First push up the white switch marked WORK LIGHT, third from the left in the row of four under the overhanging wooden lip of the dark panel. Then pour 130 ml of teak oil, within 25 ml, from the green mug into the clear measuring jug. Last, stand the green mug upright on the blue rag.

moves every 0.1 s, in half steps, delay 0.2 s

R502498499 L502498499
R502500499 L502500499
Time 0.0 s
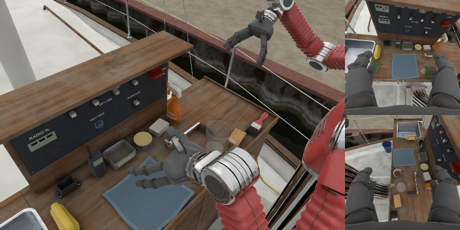C544 R574620459445566449430497571126t518426647i518574647m482574647r482426647e669634484 L499626341450562560571489569126t518574647i518426647m482426647r482574647e564656274

R502508499e504508503 L502510499e503504488
R500522500e504518505 L500522500e504512480
R499532498e504530505 L500532500e503524483
R499540498e506536504 L499540498e507532486
R502550499e510542502 L501550497e514538487
R502550499e507544501 L502548499e511542490
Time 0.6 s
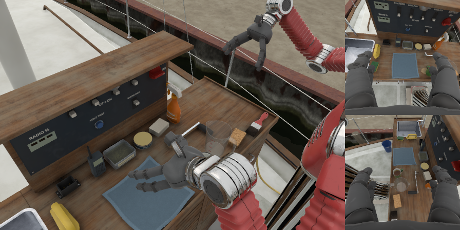C544 R574626459445566449430497572126t518426647i518574647m482574647r482426647e670640484 L499632341450562560571489569126t518574647i518426647m482426647r482574647e566660271

R502542499e504542503 L502542499e506540493
R500536500e502538504 L500538500e501536493
R500538500e504538503 L500538500e502536495
R502540499e503540501 L502540499e505538496
R502538499e503540501 L502538499e502538495
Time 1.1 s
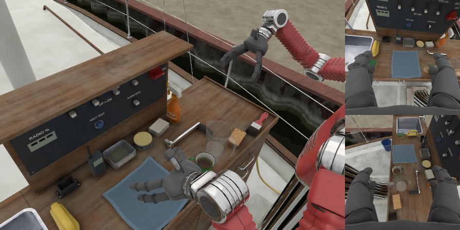C544 R574639459445566449430497572126t518426647i518574647m482574647r482426647e672651485 L499645341450562560571489569126t518574647i518426647m482426647r482574647e567671269

R502538499e501538502 L501538497e502538495
R500540500e503540501 L499540498e502538495
R499540498e503540501 L500540500e503538496
R502534499e501536502 L502534499e498536496
R502536499e502538504 L502536499e500538496
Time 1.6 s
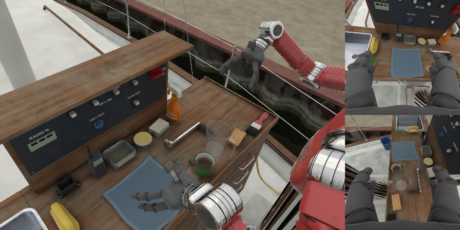C544 R574651459445566449430497572126t518426647i518574647m482574647r482426647e672662485 L499656341450562560571489569126t518574647i518426647m482426647r482574647e568681267

R502540499e502542504 L502540499e500540496
R500542500e501542502 L500542500e500540496
R500540500e502540504 L500540500e501540497
R502536499e502538504 L502536499e500536496
R502530499e500536504 L502530499e495534494
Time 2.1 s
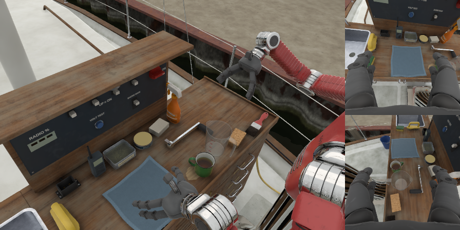C544 R574662459445566449430497572126t518426647i518574647m482574647r482426647e673672486 L499668341450562560571489569126t518574647i518426647m482426647r482574647e568692266

R502518499e498526505 L502518499e493524494
R501508497e500512504 L500508500e496512497
Le501502497
hold
L501500497
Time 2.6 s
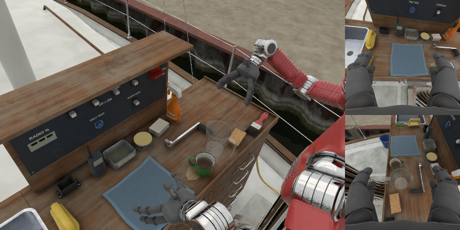C544 R574668459445566449430497572126t518426647i518574647m482574647r482426647e672678487 L499673342450562560571489569126t518574647i518426647m482426647r482574647e567696265

R500500500
hold
L502498499t500488505i500507503m500507503r500493503
Lt500456511i500522508m500522508r500478508
Lt500425505i500546510m500546510r500454510
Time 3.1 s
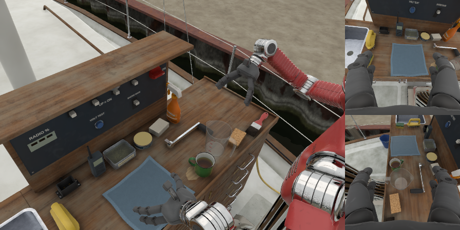C544 R574668459445566449430497572126t518426647i518574647m482574647r482426647e673678487 L499673341450562560571489569126t518574647i518426647m482426647r482574647e567696265

Lt500406484i500555507m500555507r500445507
Lt500428476i500541503m500541503r500459503
Li500522500m500522500r500478500
Lm500511499r500489499
Lt498490493i500519497m500509497r500491497
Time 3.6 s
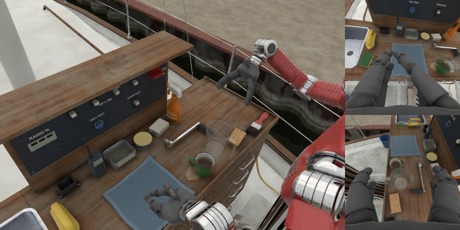C544 R574668459445566449430497572126t518426647i518574647m482574647r482426647e673678487 L499673341450562560571489569000t518479645i518469658m482480657r482520657e567696265

Lt492500497i500527487m500511487r500489487
Lt487511500i500527469m500508470r500492470
Lt486521502i500517459m500498461r500502461
Lt490517501i500511459m500496465r500504465
Lt495512500i500500477m500495477r500505477
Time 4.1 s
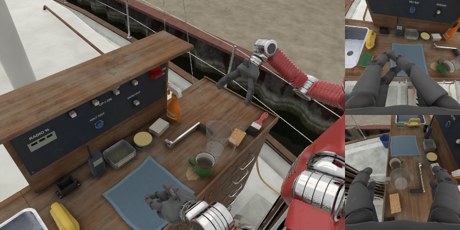C544 R574668459445566449430497572126t518426647i518574647m482574647r482426647e673678487 L499673341450562560571489569000t512483645i518477652m482494646r482506646e567696265

Lt497505500i500496493m500500489r500500489
Lt498502500i500498497m500497496r500502496
L500498500i500499496m500498498r500502498
L493498519504502505500i500500496
L483498543509502509500
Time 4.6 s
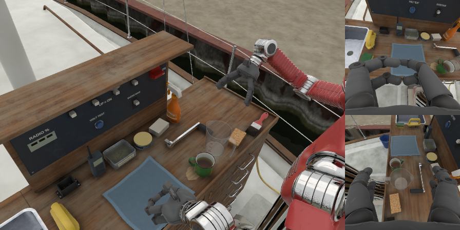C544 R574668459445566449430497572126t518426647i518574647m482574647r482426647e673678487 L499673341450562560571489569000t500501646i518488613m482491609r482509609e567696265

L471500566510504513500t500499501i500501499
L464500583515504517500i500501499
L461500591516504519500
L460498594516504521500
L459498596519506522500
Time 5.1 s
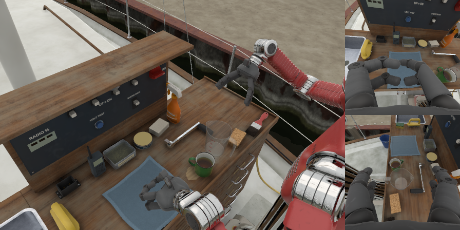C544 R574668459445566449430497572126t518426647i518574647m482574647r482426647e673678487 L492674357446551567574491566000t500500647i518488609m482489608r482511608e561699272

L462500599519506522500e479534565
L464500598519506522500e486536570
L466500598520506524500e492536572
L470502600521506526500e498536576
L470502602523508527500e499534578
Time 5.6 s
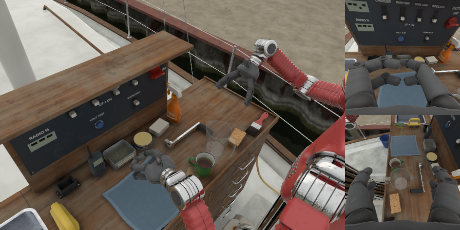C544 R574668459445566449430497572126t518426647i518574647m482574647r482426647e673678487 L481673384442529576579496561000t500500647i518489608m482489608r482511608e555707288

L472500601523508527500e497524574
L472502601524506528500
L474500596523506527500
L478502585520506524500
L480500571516504521500
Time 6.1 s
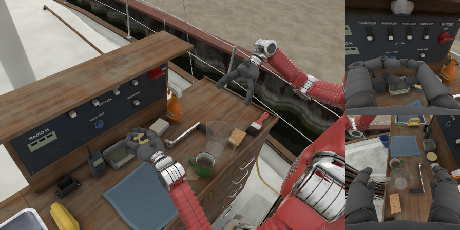C544 R574668459445566449430497572126t518426647i518574647m482574647r482426647e673678487 L474673409443501582582503557000t500500647i518489608m482489608r482511608e554712305

L485500553514504516500
L491498533
hold
L502498499501500502500
hold
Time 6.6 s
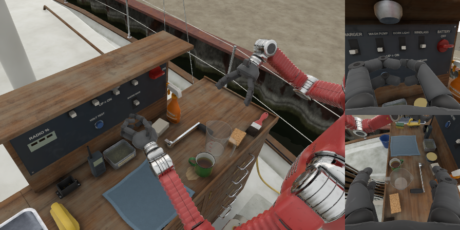C544 R574668459445566449430497572126t518426647i518574647m482574647r482426647e673678487 L469673426448481583584508554000t500500647i518489608m482489608r482511608e547710314

L502498499
hold
hold
hold
L501494497
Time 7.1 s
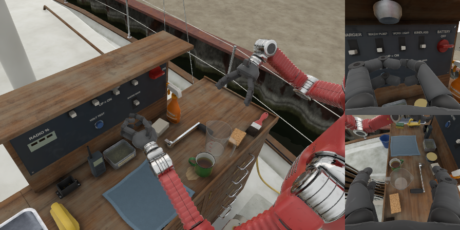C544 R574668459445566449430497572126t518426647i518574647m482574647r482426647e673678487 L469674426448481583584509554000t500500647i518489608m482489608r482511608e547710314

hold
L502494499
hold
hold
L489500518
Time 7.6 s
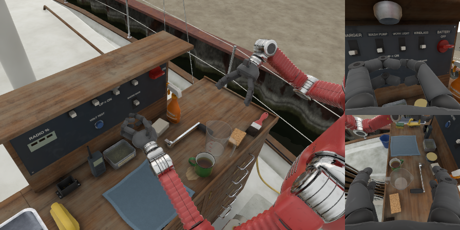C544 R574668459445566449430497572126t518426647i518574647m482574647r482426647e673678487 L470673426448481583584509554000t500500647i518489608m482489608r482511608e547710314

L476502542
L463502563
L459504572
L458502575
L460502570
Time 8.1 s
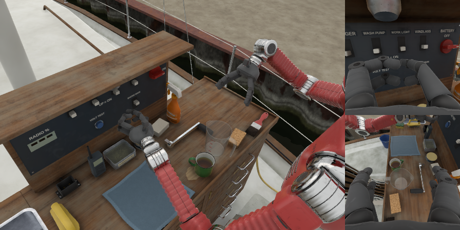C544 R574668459445566449430497572126t518426647i518574647m482574647r482426647e673678487 L463674436448480583584509554000t500500647i518489608m482489608r482511608e540705324

L466500560
L473498546
L481496531
L488496521
L492498515
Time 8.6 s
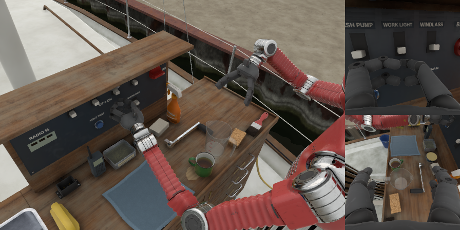C544 R574668459445566449430497572126t518426647i518574647m482574647r482426647e673678487 L454675452448480583584509554000t500500647i518489608m482489608r482511608e531695337

L493494512
L494490507
L499488503
L502482499
L501476497
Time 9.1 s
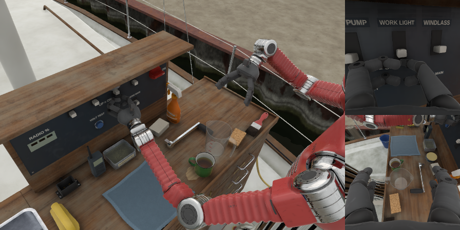C544 R574668459445566449430497572126t518426647i518574647m482574647r482426647e673678487 L452674456448481583584509554000t500500647i518489608m482489608r482511608e529692340

L501474497
L501466497
L504460498
L504454498t501499500
L502470499
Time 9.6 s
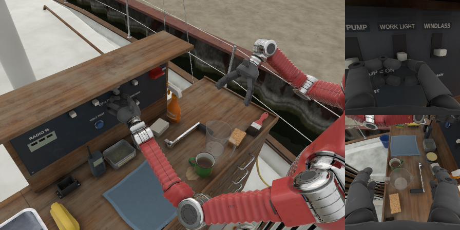C544 R574668459445566449430498572126t518426647i518574647m482574647r482426647e673678487 L451671456448482584584509554000t499501647i518489608m482489608r482511608e529693340

L502480499t501499500
hold
hold
hold
R494506474500510500500t500502500i500499500m500499500r500501500 L514494478
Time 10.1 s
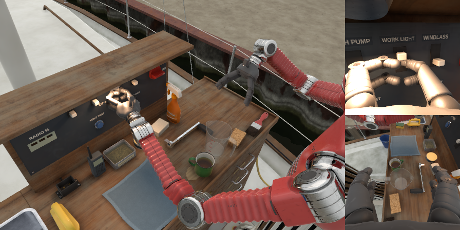C544 R574668459445566449430498571126t518426647i518574647m482574647r482426647e673678487 L452665456448481583584509554000t500500647i518489608m482489608r482511608e529692341

R485516449502518499500t500505500i500495500m500495500r500505500 L527496454t502499500
R480526428501526497500t500508500i500492500m500492500r500508500 L541500432
R478530420501534497500t500510500i500490500m500490500r500510500 L549508420499500498500t501499500
R478538420501536497500t500510500i500490500m500490500r500510500 L549512415498500496500t499500500
R482538423501536497500t500505501i500490502m500490502r500510502 L544510413496500495500
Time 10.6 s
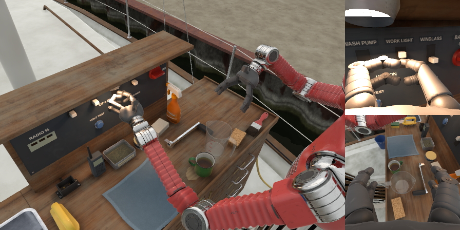C544 R570673448439567458442498581118t518433647i518567647m482567647r482433647e671682484 L458665445448481583584509554000t501499647i518489608m482489608r482511608e537702332

R486540427501536497500t500495500i500501500m500501500r500499500 L537508410492498493500t499501500
R489542428501538497500t500496499i500500499m500500499r500500499 L530508404488498488500
R489542434501536497500t500501499i500500499m500500499r500500499 L515508405482496484500
R490544436499536498500t500506499 L504508405477494480500
R492546440499538498500t500513501i500486501m500486501r500514501 L495506410475494479500
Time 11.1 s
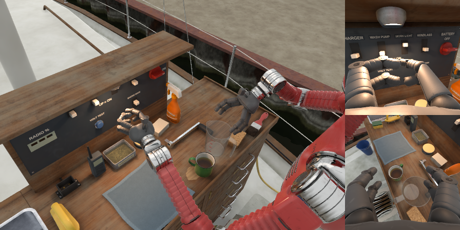C544 R566684429430569481472498596109t518436647i518560647m482560647r482440647e661692475 L468668422446491584583507555000t500500647i518489608m482489608r482511608e546709313

R496548444501538497500t500502500i500500499m500500499r500500499 L490504417475494479500
R498550448501538497500i500502499m500502499r500498499 L487502420474494477500
R498552453499538498500 L488502422476494476500
R500554458499536498500 L488504422476494476500
R504556461499536498500e486534438 L488504422474494477500
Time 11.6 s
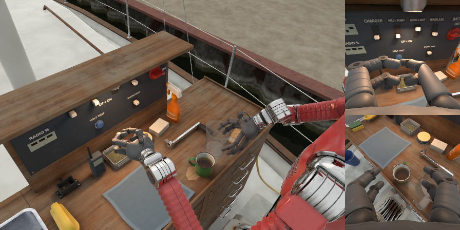C544 R564698415429571505506499600099t518442647i518557647m482557647r482443647e652705458 L465671398442521579581503558000t500500647i518489608m482489608r482511608e542701296

R503556468499534498500e493530446 L489502428475496481500
R502556477499530498500e501526451 L488502437478496482500
R503552488500526500500 L490500450483496483500
R503540496500518500500e517522466 L494500463488496488500
R504524500500510500500e514516478 L497500479
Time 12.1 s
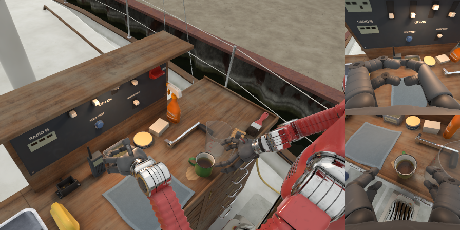C544 R564714407435572525536500593101t518441647i518559646m482559646r482441646e651712443 L462673379446548569579501562000t500500647i518489608m482489608r482511608e537689284

Re507506490
R500498500
hold
hold
hold
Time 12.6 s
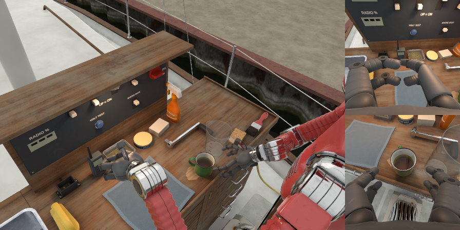C544 R565718407437572530543500590101t518441647i518559646m482559646r482441646e653715440 L461674375447553566578500563000t500500647i518489608m482489608r482511608e536687283

R502496499
R502494499
hold
hold
R500498500
hold
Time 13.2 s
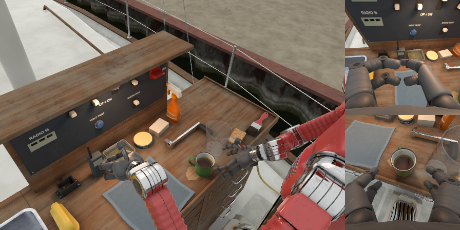C544 R565718407437572530543500590101t518441647i518559646m482559646r482441646e653714440 L461674375447552566578500563000t500500647i518489608m482489608r482511608e536687283

R495508503
R483524510
R471538518
R464548521e504498509
R461550520e500496509
R465544519e498496505
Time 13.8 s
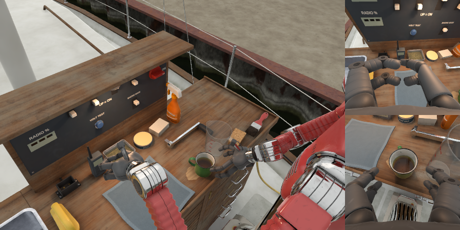C544 R560724410437572530543500590101t518441647i518559646m482559646r482441646e654715441 L461674375447552566578500563000t500500647i518489608m482489608r482511608e536687283

R470536516500500500500e497498504
R478526510
R484520508t500504500i500495501m500495501r500505501
R486514507t500508500i500490501m500490501r500510501
R489510505t500503501i500496501m500496501r500504501
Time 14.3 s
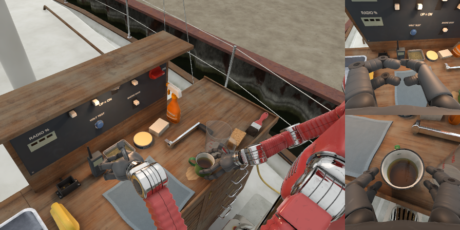C544 R552735414437572530543500590101t518441647i518559646m482559646r482441646e653714442 L461674375447552566578500563000t500500647i518489608m482489608r482511608e536687283

Rt500499500i500502500m500502500r500498500
R500500500
R502498499i500499499m500499499r500501499
Rt500503500i500494500m500494500r500506500
Rt500507500i500490500m500490500r500510500
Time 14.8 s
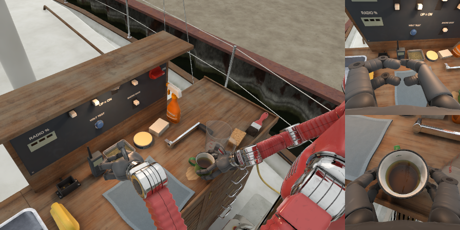C544 R550737415437572530543500590096t518444647i518556647m482556647r482444647e653714442 L461674375447552566578500563000t500500647i518489608m482489608r482511608e536687283

Rt500510500i500489500m500489500r500511500
Rt500510500i500489500m500489500r500511500
Rt500508500i500500499m500496500r500504500
Rt500506500i500502500m500501500r500499500
Rt500498500i500494500m500494500r500506500
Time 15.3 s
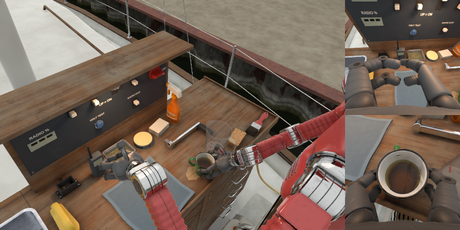C544 R550737415437572530543500590075t518454647i518545647m482544647r482456647e653714442 L461674375447552566578500563000t500500647i518489608m482489608r482511608e536687283

Rt500503500i500482499m500483498r500515498
Rt500509499i500473496m500474496r500524496
Rt500512499r500524496
Ri500478496m500478496r500525496
Rt500512499i500478497m500479497
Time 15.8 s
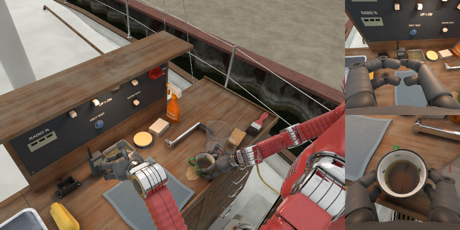C544 R550737415437572530543500590073t518454647i518543647m482542647r482456647e653714442 L461674375447552566578500563000t500500647i518489608m482489608r482511608e536687283

hold
hold
R501476497
R501454497e485490505
R498428496e472484506
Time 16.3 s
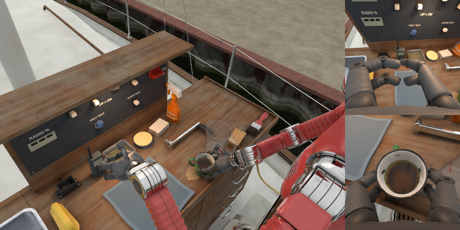C544 R550737415438572530543500590072t518454647i518543647m482542647r482456647e653714442 L461674375447552566578500563000t500500647i518489608m482489608r482511608e536687283

R498412496e464482503
R498404496500498500500e459482502
R500402500502498499500e457478502
R504404503502496499500e457474507
R506406513504494498500e460470514
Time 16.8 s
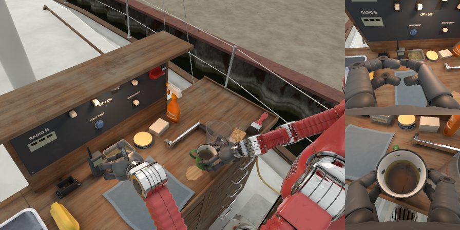C544 R549717415437572529542500591072t518454647i518543647m482542647r482456647e643709443 L461674375447553566578500563000t500500647i518489608m482489608r482511608e536687283

R514412526505488496500e474468530
R522422543508482494500e490466544
R531446556509476491500e514474559
R538462566511472490500e534478568
R539478570511470490500e550480569
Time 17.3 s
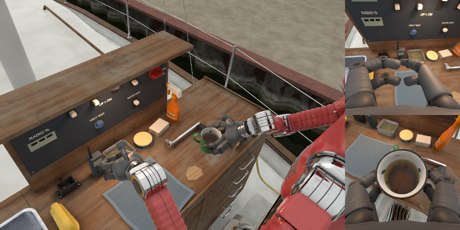C544 R552696420437573526533495594072t518454647i518543647m482542647r482456647e638702449 L461674375447552566578500563000t500500647i518489608m482489608r482511608e536687283

R537488571511470490500e558480568
R539494570511470490500e563480563
R540496572511470490500e568476561
R539494570511472490500t500516498i500473495m500474495r500528495
R537496571511472490500
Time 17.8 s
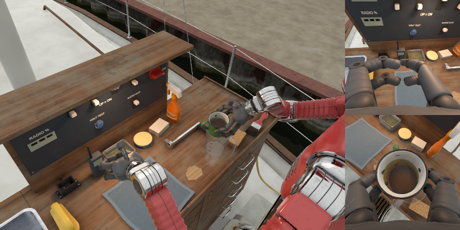C544 R563692440438577515503483598072t518454647i518543647m482542647r482456647e654695470 L461674375447552566578500563000t500500647i518489608m482489608r482511608e536687283

R535498565511472490500
R535498561511474490500
R529496548507480492500
R522496538506484495500
R512496521
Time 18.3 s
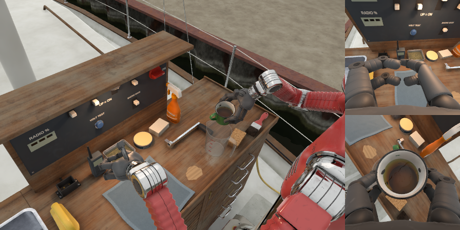C544 R573692458442581508476474594072t519455646i518543647m482541646r482456647e670688480 L461674375447552566578500563000t500500647i518489608m482489608r482511608e536687283

R505496506502498499500
hold
hold
hold
hold
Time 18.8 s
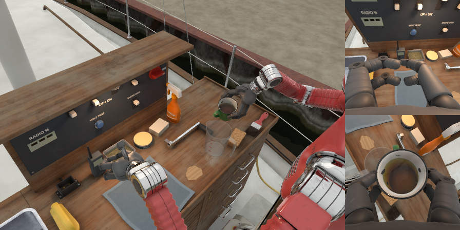C544 R575692462444582506470473591072t519455646i518543647m482541646r482456647e673687482 L461674375447553566578500563000t500500647i518489608m482489608r482511608e536687283

hold
hold
R503496496
hold
hold
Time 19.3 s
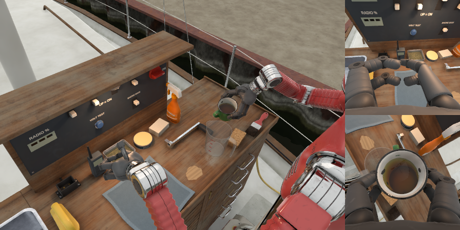C544 R575692462444582506471473592072t519455646i518543647m482541646r482456647e673687482 L461674375447553566578500563000t500500647i518489608m482489608r482511608e536687283

hold
hold
hold
hold
hold
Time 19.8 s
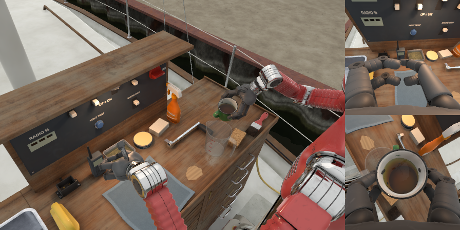C544 R575692461444582506471473592072t519455646i518543647m482541646r482456647e673687482 L461674375447553566578500563000t500500647i518489608m482489608r482511608e536687283

hold
R496496502505492497500
R494498505511484495500
R489496505516480492500
R489494505519476493500
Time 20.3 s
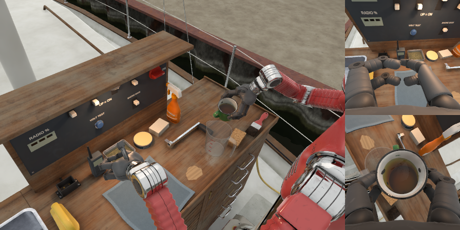C544 R574692462444583506466471589072t519455646i518543647m482541646r482456647e672686482 L461674375447552566578500563000t500500647i518489608m482489608r482511608e536687283

R488490503520474495500
R488492503521474497500
R486492502522474499500
R487492501520476500500
R487492500520476500500
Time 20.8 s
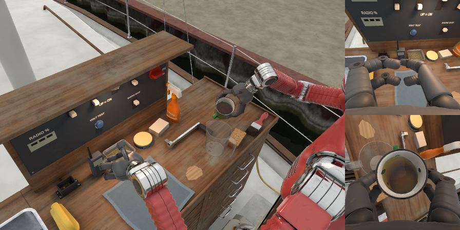C544 R571692463447584509446458573072t519455646i518543647m482541646r482456647e668681485 L461674375447552566578500563000t500500647i518489608m482489608r482511608e536687283

R488494499520476500500
R490494498516480501500
R493494499514484502500
R495496498514486502500
R496498495514486502500
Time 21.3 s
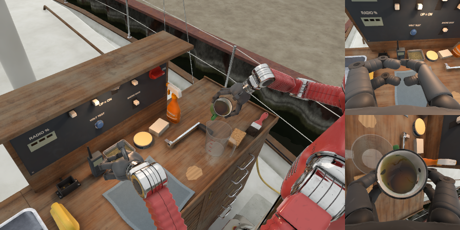C544 R567691464445582512433447552072t519455646i518543647m482541646r482456647e667679486 L461674375447553566578500563000t500500647i518489608m482489608r482511608e536687283

R496500495512488503500
R494498496512488503500
R496498497512488503500
R496496495512490503500
R497496495512490503500
